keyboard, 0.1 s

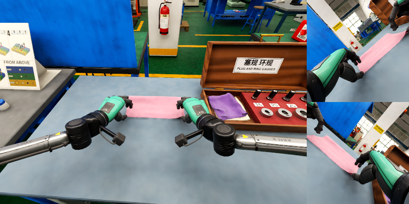R 111 408 361, -13 84 53, -20 -55 81, 28, tips 15 25 124, 23 68 125, 6 69 126, -10 40 66, -21 39 59. L -114 410 371, 19 84 51, -31 55 -78, 29, tips 15 -25 124, 24 -69 125, 6 -69 125, -10 -41 66, -22 -40 59. Base. Head 4 36. Camera 443, -1 70 72, 100 1 0

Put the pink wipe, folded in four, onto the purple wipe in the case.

R> d1 r3 s4 L> a3 r2 s5 q1 x1
